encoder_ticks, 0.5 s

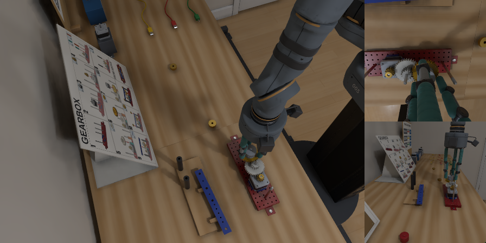R joints 68 -91 40 122 -6 21 -24, 411 -21 92, 0 0 -100, 67 -74 0, 41. Torso joints 823. Base. Camera 666 251 868, -12 -48 -87, -95 32 -5
2823,1010,2501,3437,1985,2285,1773,41,823,0,0,2048

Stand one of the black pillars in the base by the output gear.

2797,1049,2433,3426,1963,2376,1741,41,823,0,0,2048
